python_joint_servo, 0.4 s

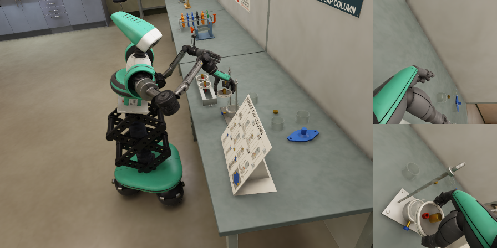R joints 106 74 -73 121 65 -91 47, 518 -310 963, -4 -19 -98, 99 -12 -2, 76, tips 15 3 125, 24 94 126, 6 94 126, -10 43 56, -22 42 51. L joints 29 18 3 124 58 -66 90, 565 115 1000, 25 -97 4, -89 -21 41, 96, tips 15 12 123, 21 -106 124, 4 -106 125, -13 -107 122, -28 -104 102. Torso joints 150. Base. Camera 150 -1623 1740, 8 81 -58, 98 -18 -11
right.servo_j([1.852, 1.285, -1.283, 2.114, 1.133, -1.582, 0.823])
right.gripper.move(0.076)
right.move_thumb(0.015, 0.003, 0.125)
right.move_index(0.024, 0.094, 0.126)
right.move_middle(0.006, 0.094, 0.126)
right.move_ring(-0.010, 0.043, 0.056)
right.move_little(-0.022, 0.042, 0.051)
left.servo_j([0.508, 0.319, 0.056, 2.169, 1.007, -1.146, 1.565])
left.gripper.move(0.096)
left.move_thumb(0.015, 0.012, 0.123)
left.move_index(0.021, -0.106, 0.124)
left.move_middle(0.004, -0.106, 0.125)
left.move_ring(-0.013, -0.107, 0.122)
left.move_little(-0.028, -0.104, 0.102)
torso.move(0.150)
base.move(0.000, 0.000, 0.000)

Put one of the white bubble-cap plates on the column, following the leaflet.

right.servo_j([1.829, 1.139, -1.305, 1.929, 1.018, -1.640, 0.956])
right.gripper.move(0.060)
right.move_thumb(0.015, 0.022, 0.124)
right.move_index(0.023, 0.083, 0.127)
right.move_middle(0.006, 0.083, 0.124)
right.move_ring(-0.011, 0.043, 0.055)
right.move_little(-0.021, 0.042, 0.051)
left.servo_j([0.507, 0.319, 0.057, 2.171, 1.009, -1.147, 1.565])
